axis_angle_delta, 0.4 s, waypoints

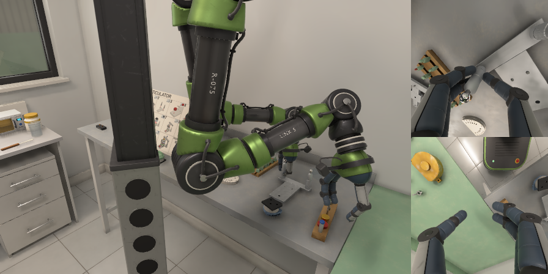R 351 -290 222, 0 0 -100, -8 100 0, 45, tips 0 -31 145, 12 30 147, -12 30 147. L 463 142 50, 6 25 -97, -22 -94 -26, 11, tips 0 14 145, 12 -14 146, -12 -15 146. Base. Camera -89 -716 639, 22 88 -41, 97 -24 0

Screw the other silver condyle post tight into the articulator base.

right position: 0.0 0.0 0.0; gripper: 4.4; thumb: 0.0 0.0 0.0; index: 0.0 0.0 0.0; middle: 0.0 0.0 0.0
left position: -0.1 0.2 0.0; rotation: 0.00 0.01 -1.00 57.3; gripper: 0.0; thumb: 0.0 -0.9 -0.4; index: 0.0 0.7 -0.3; middle: 0.0 0.6 -0.2
base: 0.0 0.0 0.0
